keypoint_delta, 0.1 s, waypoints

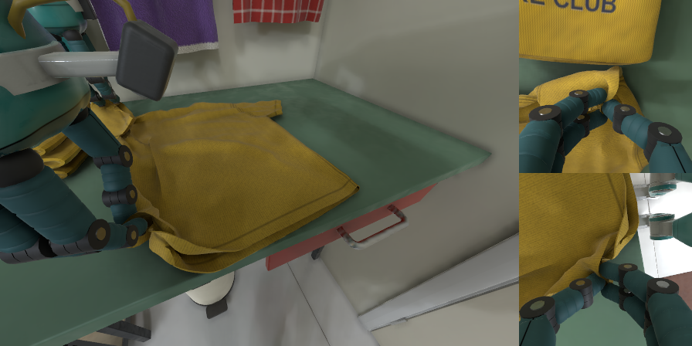R -119 132 83, 0 100 1, 19 1 -98, 0, tips 0 -9 145, 12 2 146, -12 2 146. L -276 106 328, -2 100 6, -38 -6 92, 0, tips 0 5 147, 12 -7 148, -12 -5 146. Base. Head -15 42. Camera 1043, 0 67 74, 100 0 0

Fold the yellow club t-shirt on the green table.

R502492498500500500500500500t500521488i500485492m500484491 L501487506502500498502500498t500475485i500521489m500517491 B500500500 E500499
